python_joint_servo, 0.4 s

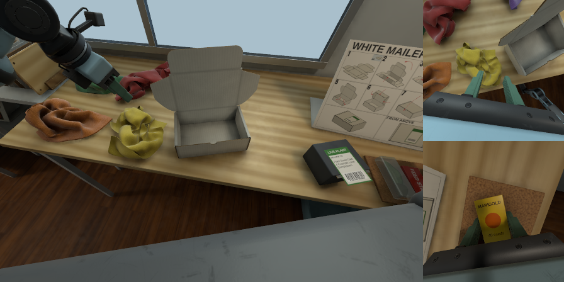R joints 91 104 -92 90 81 -57 75, 283 -738 803, 4 -25 -97, -99 -13 0, 54. L joints 120 42 -79 98 87 -83 13, 578 177 1006, 26 -21 -94, -68 -73 -3, 44. Torso joints 391. Base. Camera 192 -10 1285, 58 -8 -81, -14 -99 0
right.servo_j([1.586, 1.814, -1.600, 1.573, 1.412, -0.994, 1.310])
right.gripper.move(0.054)
left.servo_j([2.096, 0.737, -1.383, 1.713, 1.524, -1.453, 0.222])
left.gripper.move(0.044)
torso.move(0.391)
base.move(0.000, 0.000, 0.000)

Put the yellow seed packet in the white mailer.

right.servo_j([1.635, 1.863, -1.526, 1.642, 1.405, -1.110, 1.293])
right.gripper.move(0.052)
left.servo_j([2.101, 0.738, -1.381, 1.715, 1.527, -1.456, 0.222])
torso.move(0.390)
